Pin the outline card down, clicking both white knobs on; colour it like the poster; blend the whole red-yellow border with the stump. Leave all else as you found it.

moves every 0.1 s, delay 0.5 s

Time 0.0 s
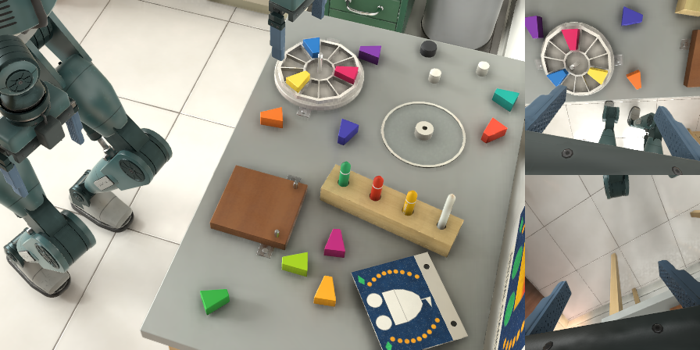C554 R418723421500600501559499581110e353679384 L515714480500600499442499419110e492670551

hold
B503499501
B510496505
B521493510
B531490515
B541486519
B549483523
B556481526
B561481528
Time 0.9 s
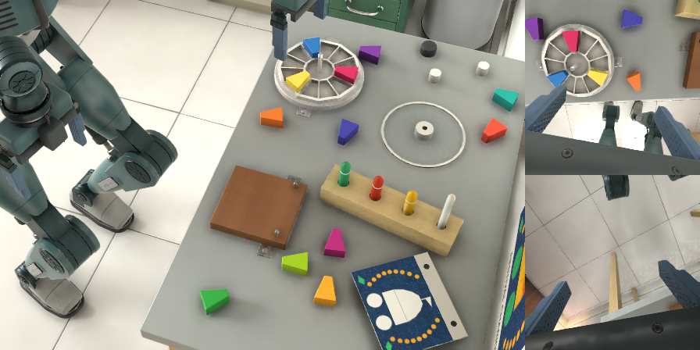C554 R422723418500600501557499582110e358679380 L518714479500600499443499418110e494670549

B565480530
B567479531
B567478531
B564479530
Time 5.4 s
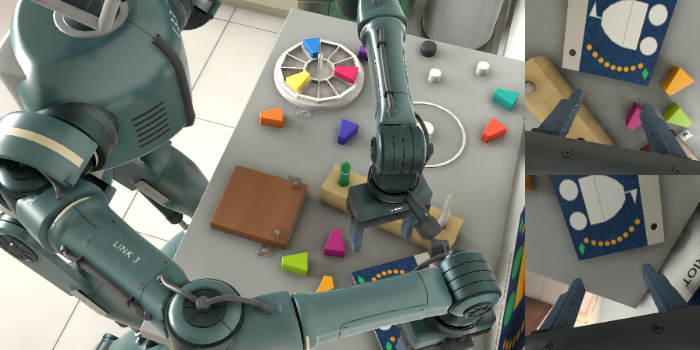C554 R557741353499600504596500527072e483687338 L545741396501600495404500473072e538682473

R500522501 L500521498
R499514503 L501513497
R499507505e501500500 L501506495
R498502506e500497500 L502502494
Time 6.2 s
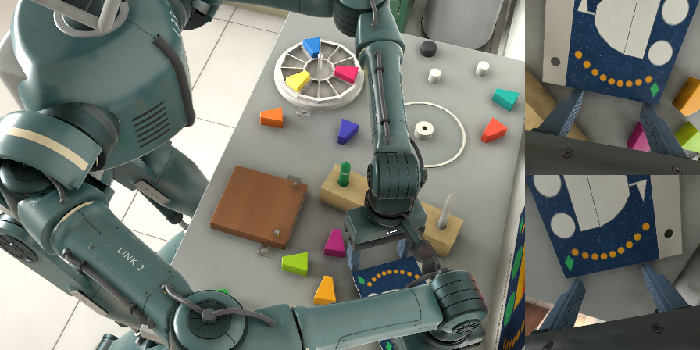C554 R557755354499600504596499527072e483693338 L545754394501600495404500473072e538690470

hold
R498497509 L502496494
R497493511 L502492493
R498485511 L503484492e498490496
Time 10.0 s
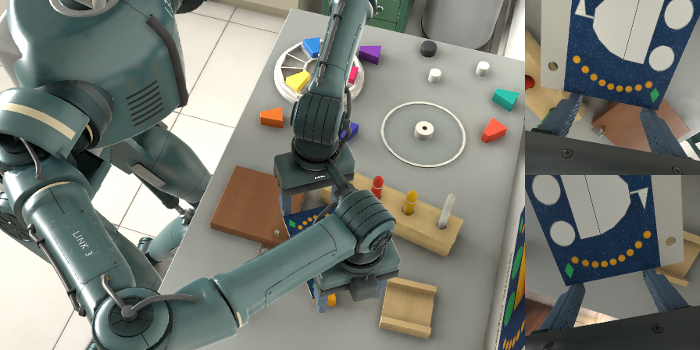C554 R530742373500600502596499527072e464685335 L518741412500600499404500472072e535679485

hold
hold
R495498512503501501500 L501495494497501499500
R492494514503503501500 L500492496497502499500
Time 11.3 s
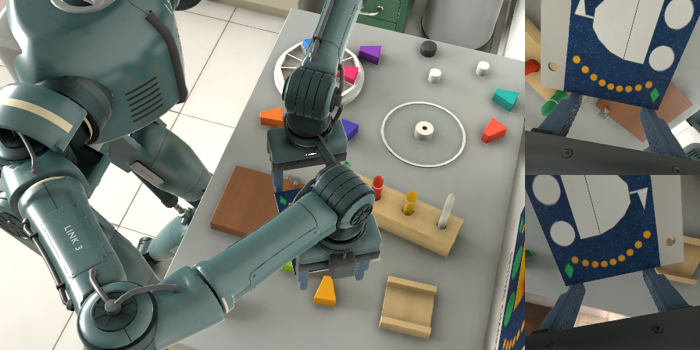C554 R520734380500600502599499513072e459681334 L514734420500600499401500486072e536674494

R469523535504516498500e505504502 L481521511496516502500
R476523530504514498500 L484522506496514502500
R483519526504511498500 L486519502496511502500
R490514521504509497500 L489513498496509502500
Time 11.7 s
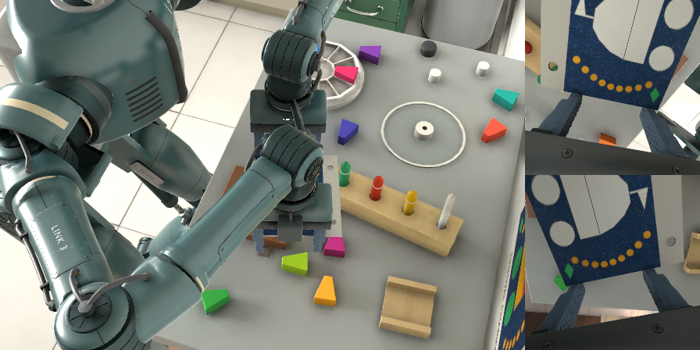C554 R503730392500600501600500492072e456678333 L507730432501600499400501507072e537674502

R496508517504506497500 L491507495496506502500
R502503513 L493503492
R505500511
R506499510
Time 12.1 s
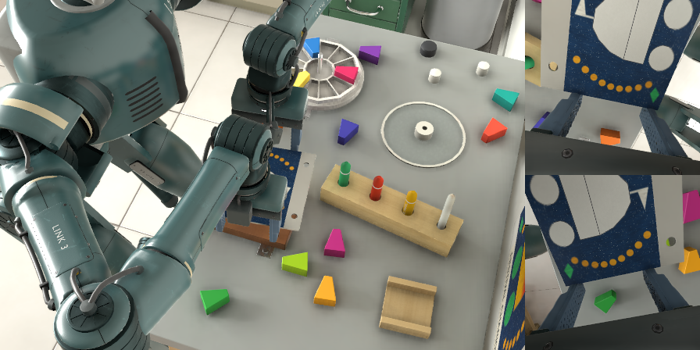C554 R490739401500600501596500473072e457680333 L502739440501600499403501526072e538679506

hold
hold
R505501509 L495500491e500500499
R505505508503502497500 L495504492496502502500e500500499
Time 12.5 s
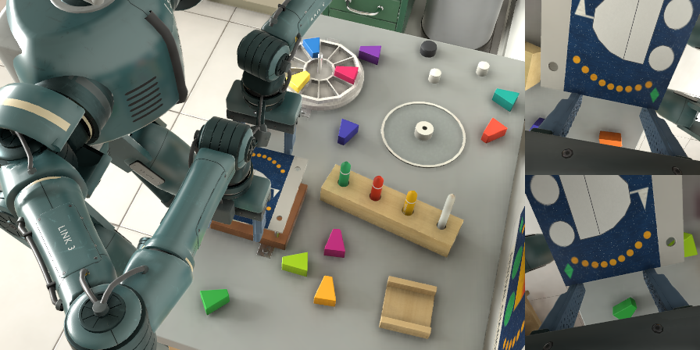C554 R487743404500600501595501468072e458681334 L501742442501600499405501531072e538680507

R504511508 L495510493e501506499
R504515508503502497500 L495515494
R504514509 L495514494497502502500
R504511508503502497500 L495511493
R505509507 L495509493
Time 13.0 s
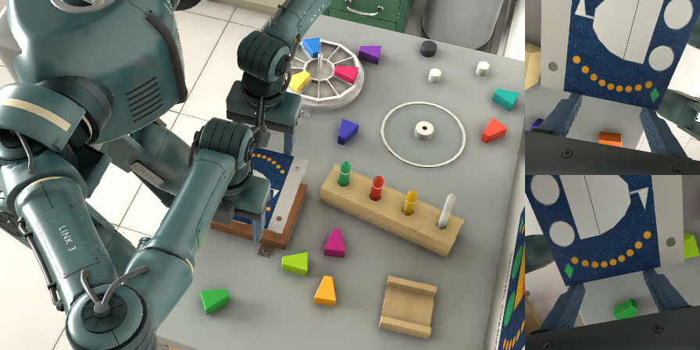C554 R486744404500600501595501468072e458682334 L501743442501600499405501532072e538680507

R505508507 L495508492
R506507507 L495507493
R506505507 L495505492
R506502506 L496502492
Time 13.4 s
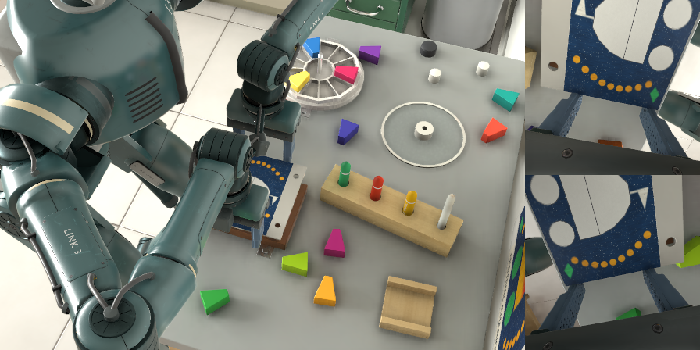C554 R486750405500600502594501467072e459685334 L500749443501600499405501532072e539683507

hold
R505499507
L495499493
hold
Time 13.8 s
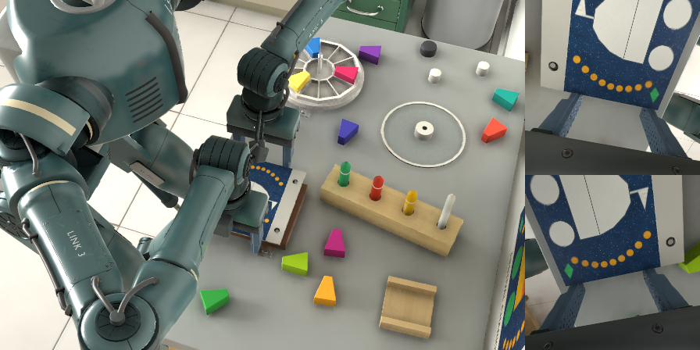C554 R486753405500600502594500467072e460687334 L500752443501600499405501532072e539685506

R505500507 L495501493
R505502506 L495503493
R505504506 L495504492
R505504506 L495504493
R504502503 L496502496
R503499499 L497500500
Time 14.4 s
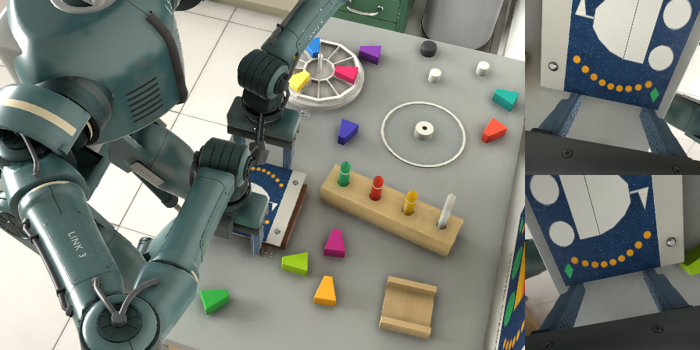C554 R486754405500600502594500467072e460688334 L500753443501600499405501532072e539685506

R501499495 L499499504
R499500493 L500500507
R498500495 L501500506499501500500
hold
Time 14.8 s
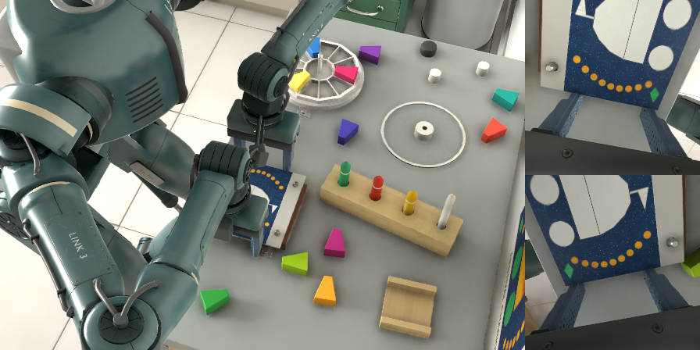C554 R486756405500600502594500467072e459689334 L500755443501600499405501532072e539687506

hold
R501500499
hold
R500499500 L500499500
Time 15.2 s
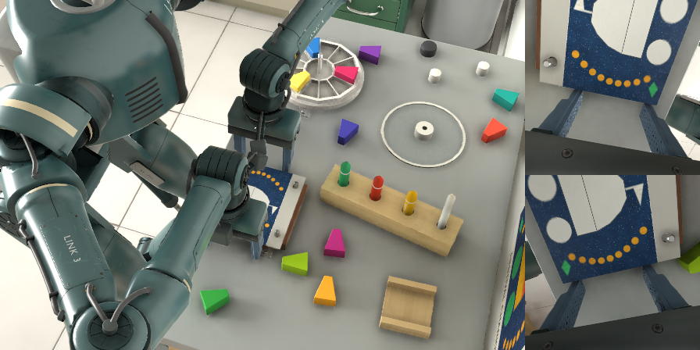C554 R486756403502600504594499466072e456689332 L500755444499600496406500533072e539687510

R500494500e499493499 L501493500
R500487499500501500500 L502486501500499500472
R500480495500503500500 L507477505499497501500
R501475489500506500500 L515471509498495501500
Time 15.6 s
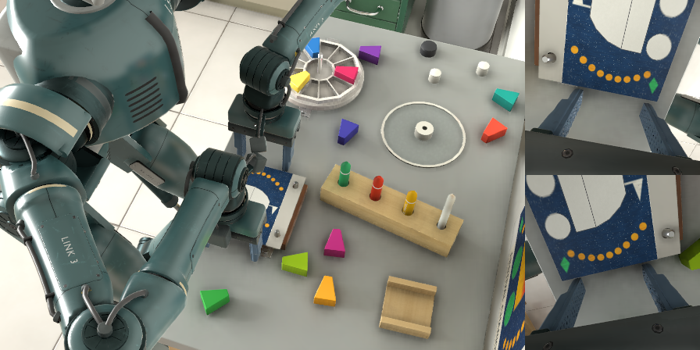C554 R486756402503600504594499466072e455689332 L500755445499600496406501534072e539687510

R503474479500511500500 L527468516496491501500
R503477469500516500500 L536469521495488501500
R503478464500518500500 L541471524494486502500
R504478463500519500500 L543473524493486501500e482497552
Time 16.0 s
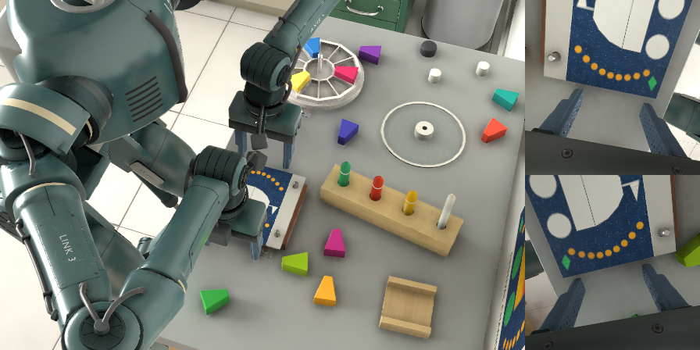C554 R486752402503600504594499465072e454686331 L501751445499600496406501533062e539684513

R504479465500519501500 L545478526493486501500e480500546
R503480466500519501500 L547484527494486500500e480504542
R503480467500518500500 L548491528494486500500e480507537
R504480466500518500500 L549496528494486499500e481508531
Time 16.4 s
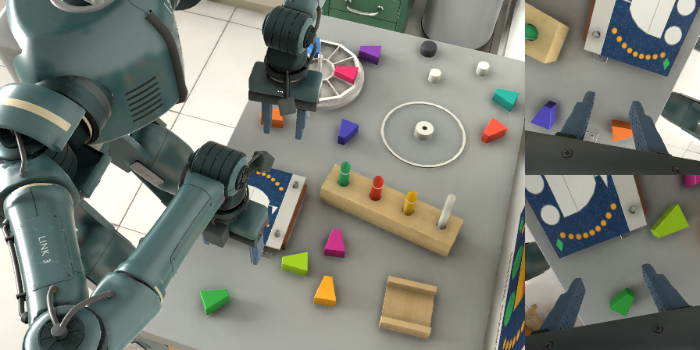C554 R487742392504600504586499449072e441683327 L513738452499599489402501519044e535681533

R504480467500518500500 L549500528494486499500e483510526
R504481466500519500500 L549503528494485499500e484510523
R503479465499519500500 L549507528493485498500e485508519
R503479464499518501500 L549512528494486498500
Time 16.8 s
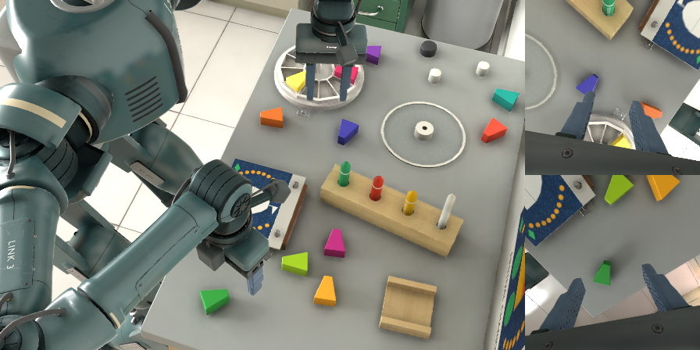C554 R488733377504600503569500427072e429683325 L532729463500598479400500499044e527682551

R503480467500517500500 L547518527494486498500
R503483471500515500500 L546522526494486497500
R502488479500511500500 L542523525495487497500
R502493487500507500500 L537521522495489497500
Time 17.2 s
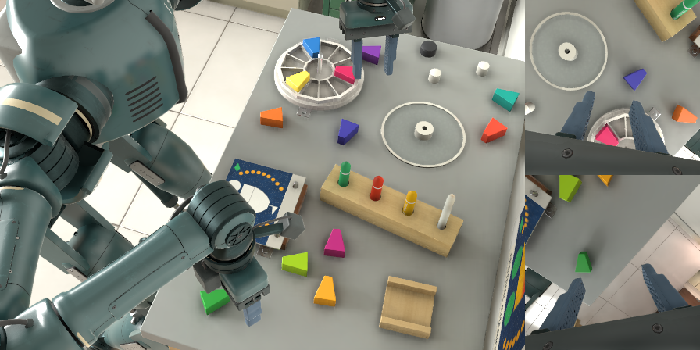C554 R490725363505600502547500412072e423683325 L553729475506595471402500478044e520686561

R501497494 L527515515496492498500
L517509510498494498500
L508504504
hold
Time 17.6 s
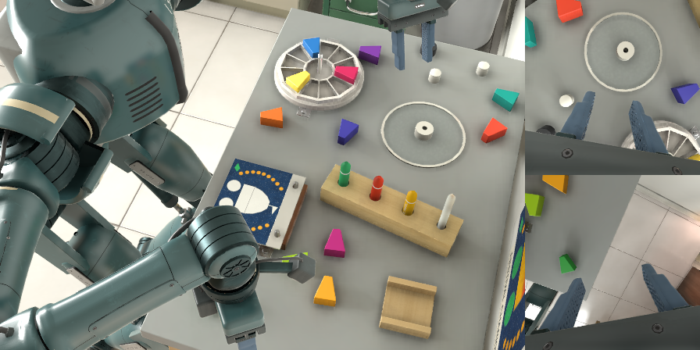C554 R491717350505600501525500403072e421683325 L573737486516592464409500459044e517690564

L500500500500500500500
hold
L500501500
L501506502
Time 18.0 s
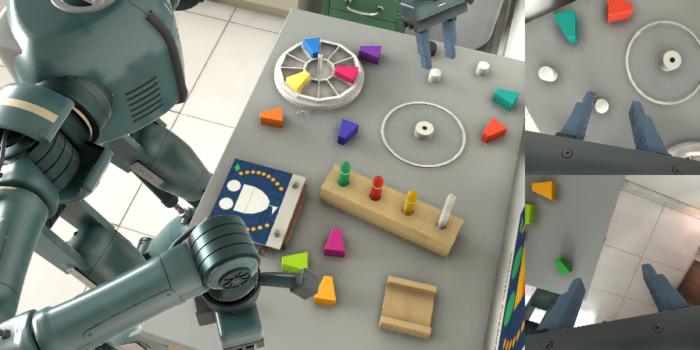C554 R492716348505600501521500402072e420683325 L583743492522590462414500450044e517692565

L502512503
L502520504
L500525503
L500524502
L500517501
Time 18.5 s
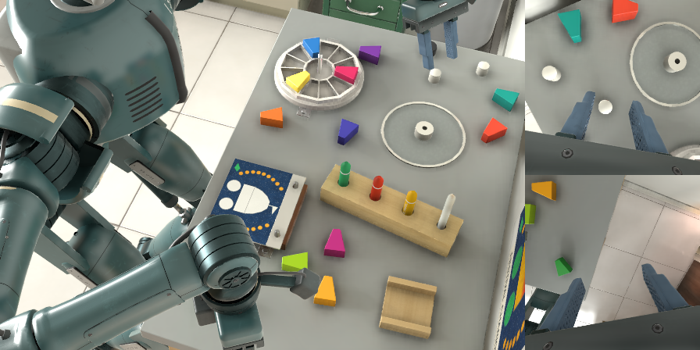C554 R492716348505600501521500402072e421683325 L583743492522590462414500450044e517692565

L500509500
hold
hold
L500499500500500500464
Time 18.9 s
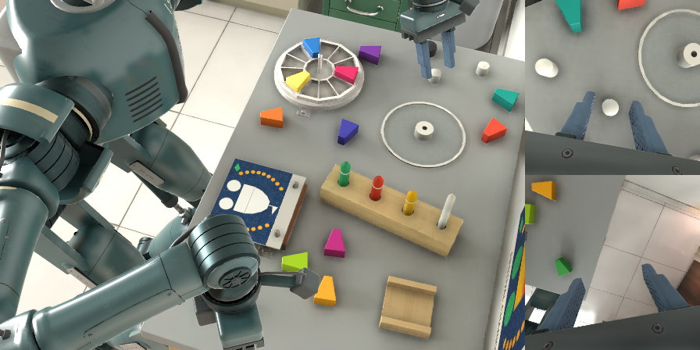C554 R492716348505600501522500402072e421683325 L584753494522590462414500449044e517695565

hold
L500500500
hold
hold
hold
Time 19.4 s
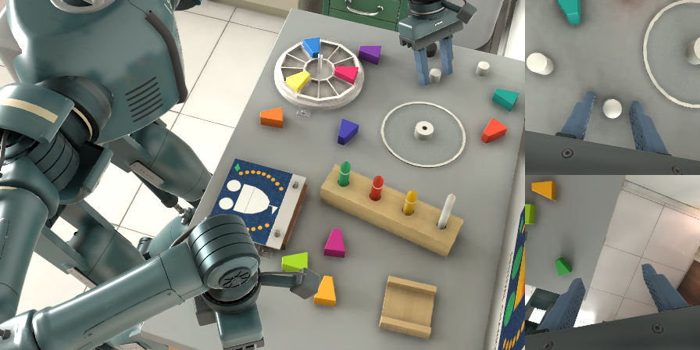C554 R492716348505600501521500402072e421683325 L584755494522590462414500450044e517696565

hold
hold
L500494500
L499486498e500493501
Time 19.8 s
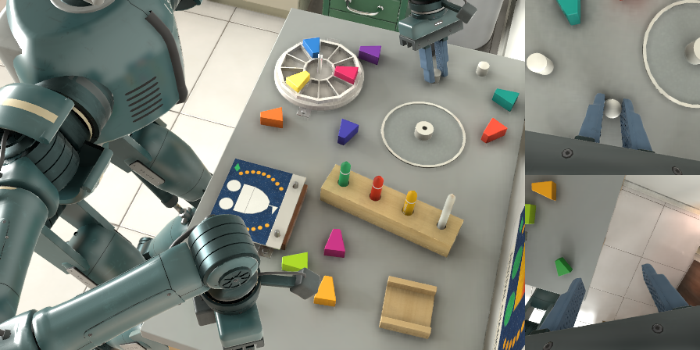C554 R492716348505600501521500402072e421683325 L584755494522590462414500450020e517696565

L493476492500503500500
L484470485500506500500
L475467476500509500500
L469467470500511500500
L466468467500512501500
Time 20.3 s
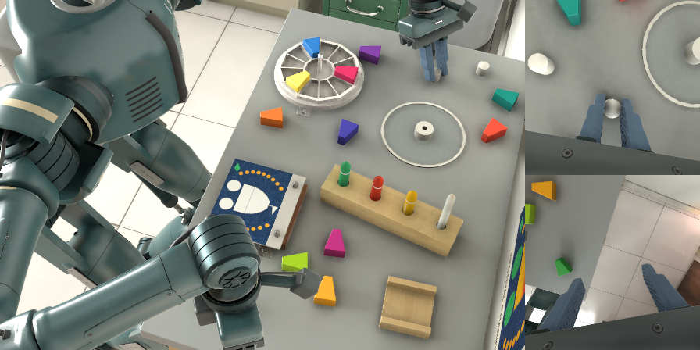C554 R492716348505600501521500402072e421683325 L584753493522590462414500449019e517694565

L464470466500513501500
L462477464500513501500e509489490
L461483462500513500500
L459490461500513500500
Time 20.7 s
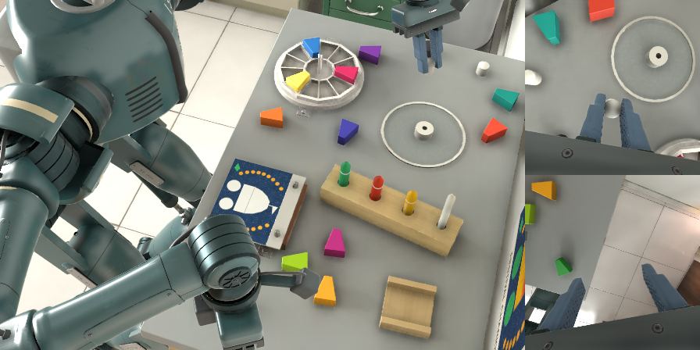C554 R492716348505600501521500402072e421683325 L574740485518590460408500460019e517691565

L459495461499513500500
L459499461499513501500
L458503461500513501500e517493475
L459507461500512500500
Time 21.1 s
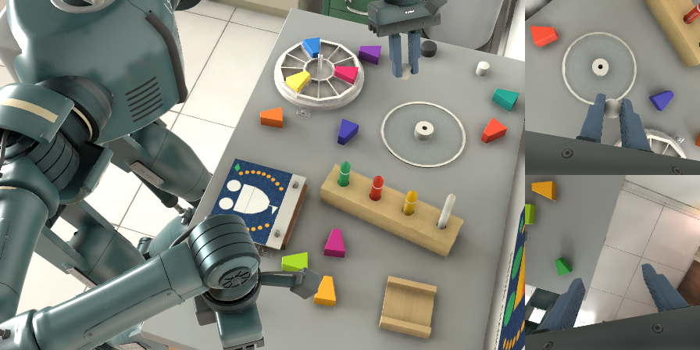C554 R492716348505600501522500402072e421683325 L558729470510590458403500477019e521687560

L459511462500512500500
L460517463499512500500
L462520464499512500500
L464521467500512500500
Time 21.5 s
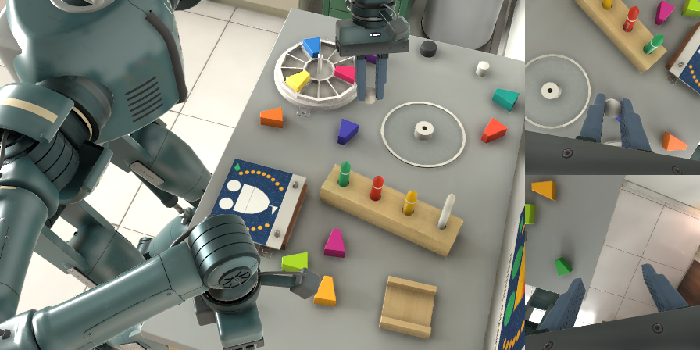C554 R492716348505600501521500402072e421683325 L541729453501590457400500496019e527685551

L469520471500511500500e511504463
Re500497500 L478515479500507500500e506504473
L486508487499504500500e504503485
L493503495
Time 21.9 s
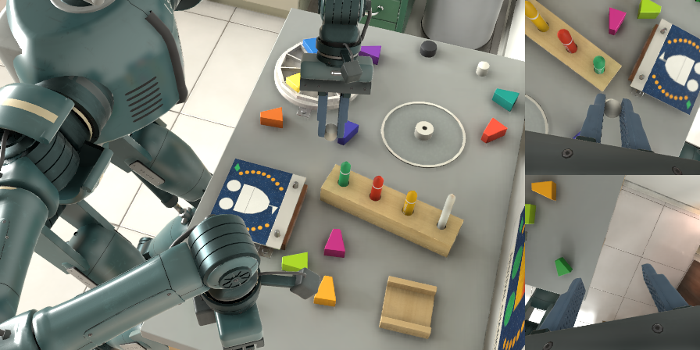C554 R492716348505600501521500402072e421683325 L524735438494590457401500513019e535686536

L498502499
hold
hold
L500504500
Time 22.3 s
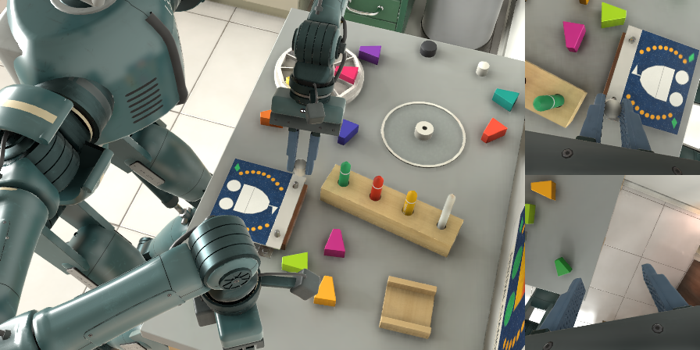C554 R492715348505600501521500402072e420682325 L514741428490590458403500524019e538688524

L500509499
L500512499
L501511500
L501509500
L500508500
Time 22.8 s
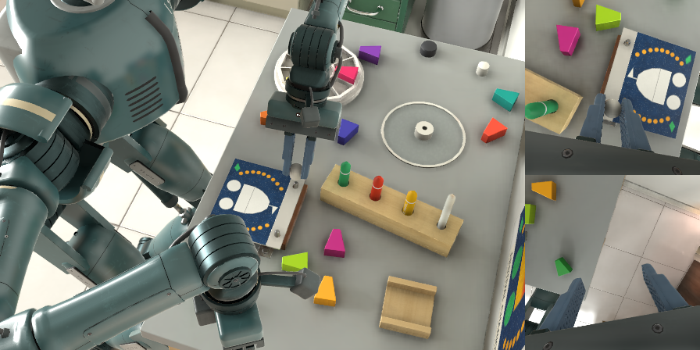C554 R492716348505600501522500402072e420682325 L513742428489590457403500525019e538688524

hold
L500502500
hold
hold
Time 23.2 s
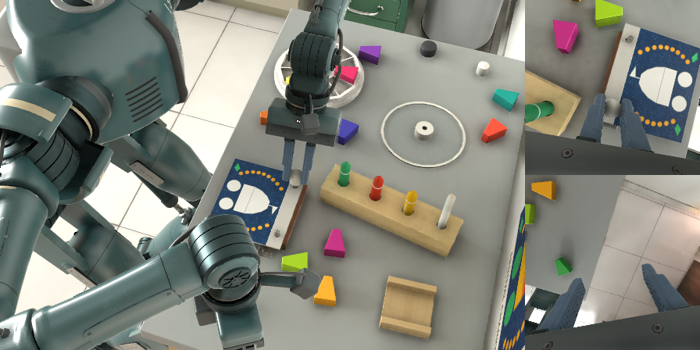C554 R492716348505600501521500402072e420682325 L514746428489590458403500525019e538691524

L500501500
L500502500
L500504500
L500505500
L500505500
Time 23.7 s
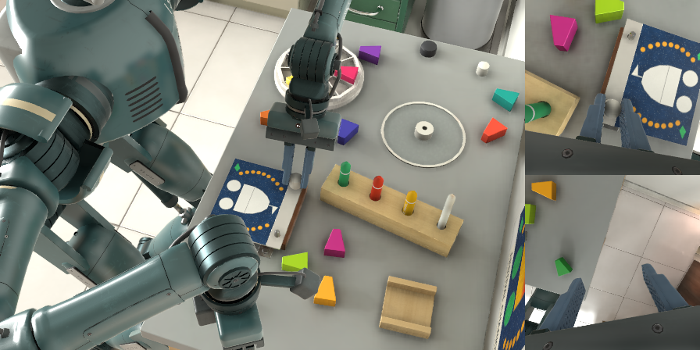C554 R492716348505600501521500402072e420682325 L513748428489590457403500525019e538692524

L500506500
L500508500
L500510500
L500512501
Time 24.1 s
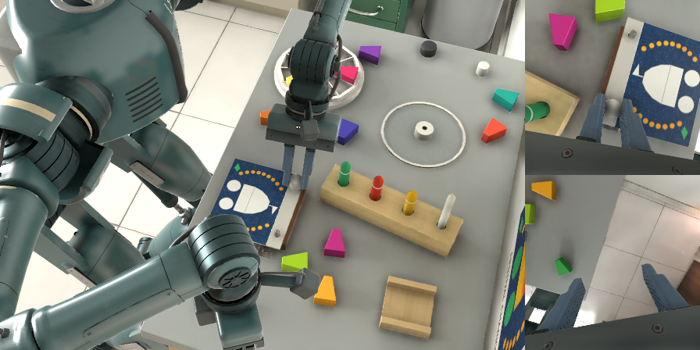C554 R492716348505600501521500402072e420682325 L513749428489590457403501525019e538692524

L500514501
L500516500502500501500
L500518500
L501501500500500500500
L500501500501500500500
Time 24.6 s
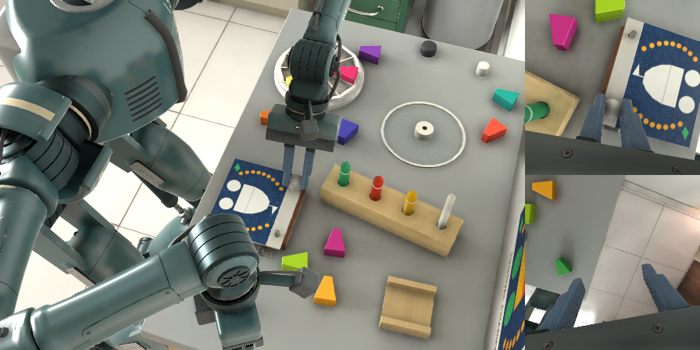C554 R491716348505600501522500402072e420682325 L513749428490589456403501525019e538693524

hold
hold
hold
hold
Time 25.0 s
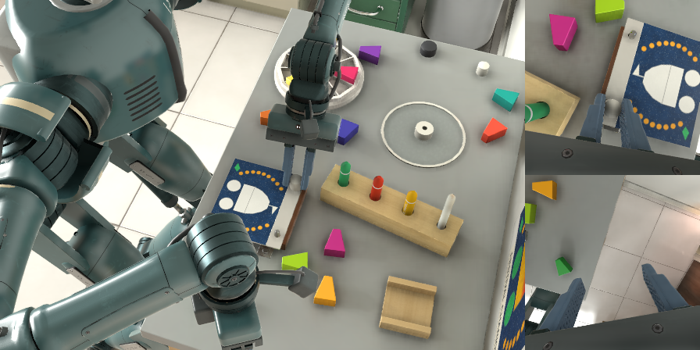C554 R491716348505600501522500402072e420682325 L514749428489589456403501525019e538693524

L500498500501500500500
L500497500
hold
hold
L500500500
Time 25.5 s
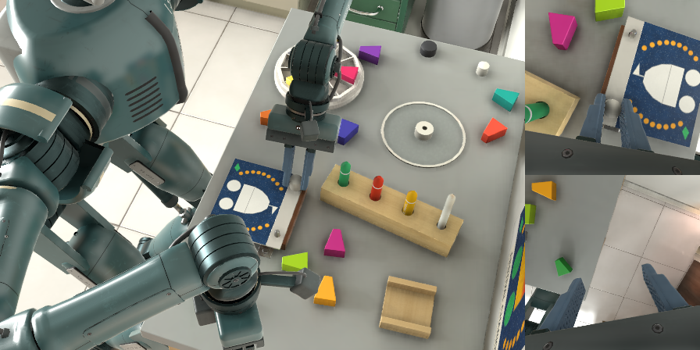C554 R492716348505600501521500402072e420682325 L513749428489590457403500525019e538693524

hold
hold
R500501500
hold
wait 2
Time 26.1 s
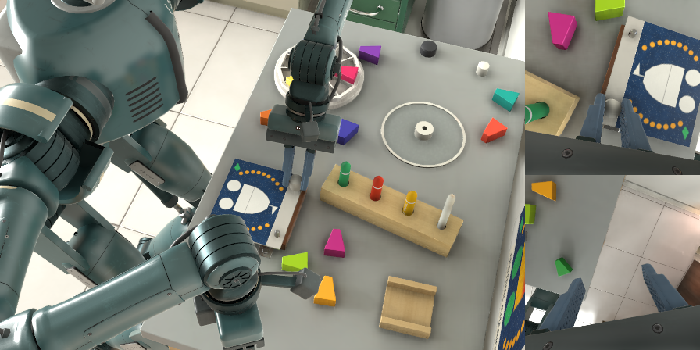C554 R492716348505600501522500402072e420682325 L514749428489590458403500525019e538693523

hold
L500498500500500500523
L500497500
L500497500500501500500
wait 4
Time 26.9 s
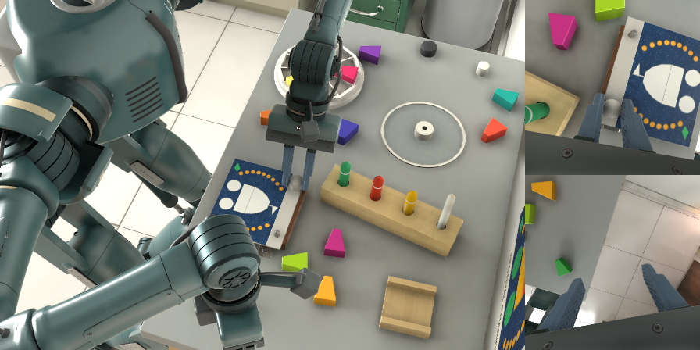C554 R492716348505600501521500402072e420682325 L514749428489590458403500525031e538693523

hold
L500494500
L500485500
L500470500500498500500
L502460501500495500500
L509459506500492500500
L519466513500489500500
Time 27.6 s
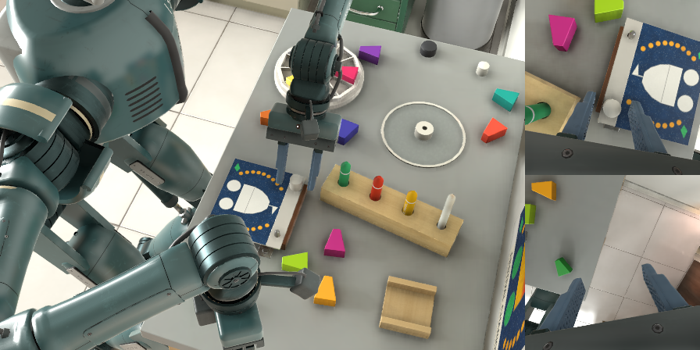C554 R492716348505600501521500402072e420682325 L514748428489590458403500526042e538692523

L532480522500485500500e491488529
L542492529500483500500
L546499533500482501500
L548501535500482500500
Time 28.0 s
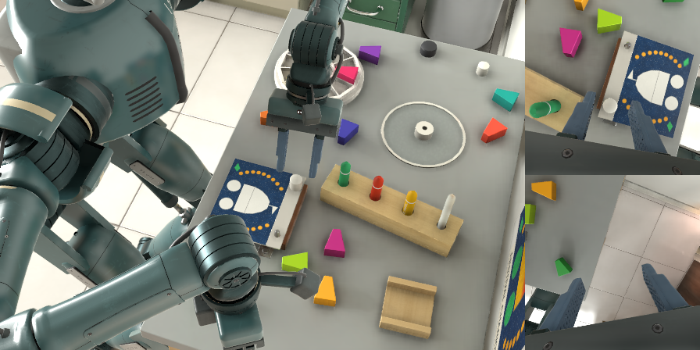C554 R492716348505600501521500402072e420682325 L514735428491590457402500521042e538685525

L548501535500482500500
L548501535500482500500
L549500535500482500500e487502522
L549500535501482500500e489500517
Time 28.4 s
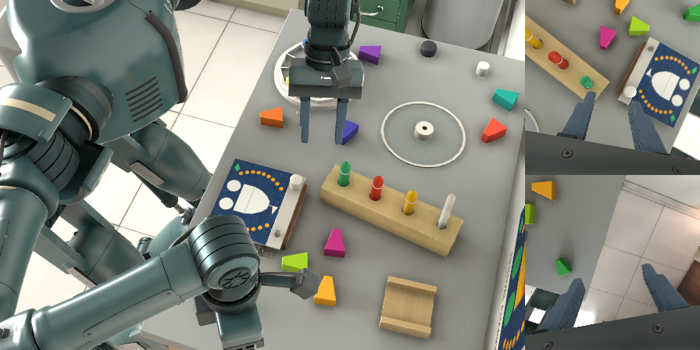C554 R492716348505600501521500402072e420682325 L528728438500590456400500500042e533683539

L548500535501482499500e490500515
L547502535500482499500e492501511
L546505534500482500500
L545508533500482500500
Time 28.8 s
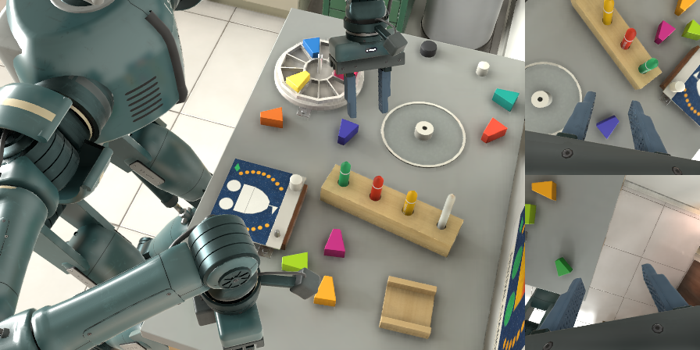C554 R492716348505600501521500402072e420682325 L549728453511590457403499474042e527685551

L544512533500482500500
L545515534500483499500
L545518534501483499500
L545520534501482500500
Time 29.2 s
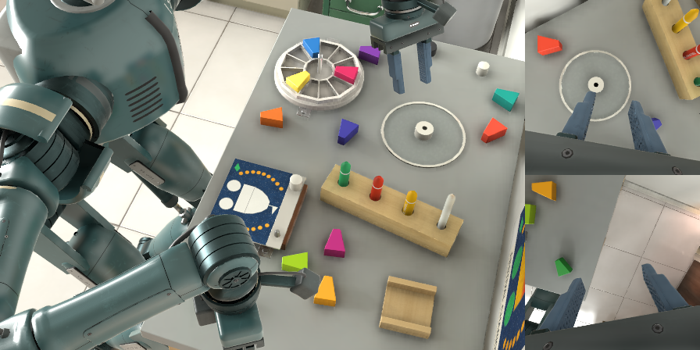C554 R492716348505600501521500402072e420682325 L569728467522590462414499450042e524686556

L542519532500483500500e505504494
L537517528500485499500e505503493
L527512521500489499500e504501494
L517508513500493499500e503503496
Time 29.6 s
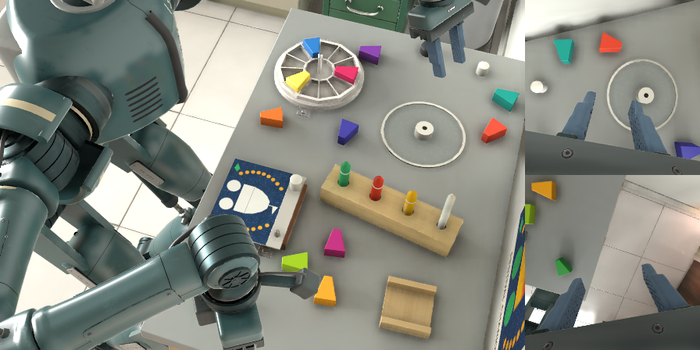C554 R492716348505600501521500402072e420682325 L588734481530590468429499430042e524689557

L508502505
L502501501500499500500
hold
hold
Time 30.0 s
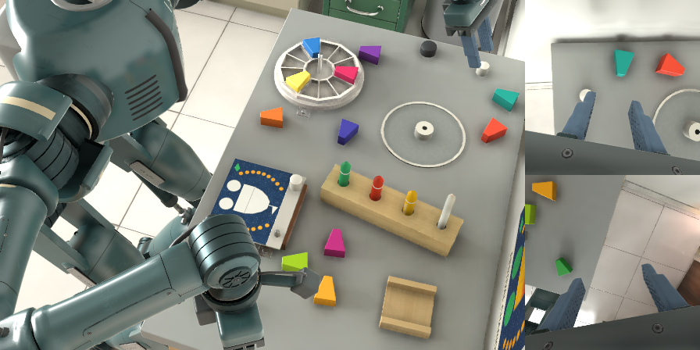C554 R492716348505600501521500402072e420682325 L604742494537590476447499415042e526690554

hold
hold
L500506503
L501513505
